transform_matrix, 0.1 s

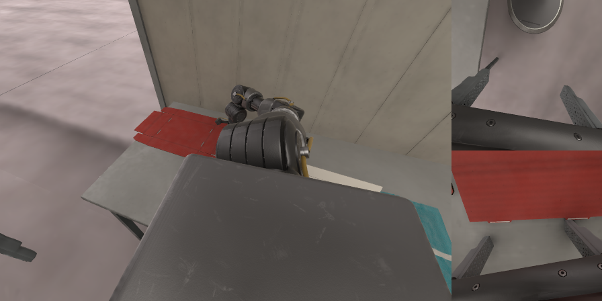R 201 -733 812, 0 0 -100, 7 -100 0, 110. L 315 -14 1275, 0 0 -100, 0 100 0, 110. Base. Head -75 48. Camera 69 -76 1521, 17 -65 -74, -97 -26 0
right matrix: 0.997 0.073 0.000 0.201 0.073 -0.997 -0.003 -0.733 -0.001 0.003 -1.000 0.812; gripper: 0.110
left matrix: -1.000 0.000 0.001 0.315 0.000 1.000 -0.001 -0.014 -0.001 -0.001 -1.000 1.275; gripper: 0.110
base: 0.000 0.000 0.000
head: -1.309 0.837

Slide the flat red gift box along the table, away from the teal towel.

right matrix: 0.997 0.072 -0.002 0.215 0.072 -0.997 -0.004 -0.732 -0.003 0.003 -1.000 0.811
left matrix: -1.000 0.000 0.000 0.316 0.000 1.000 0.000 -0.014 0.000 0.000 -1.000 1.275
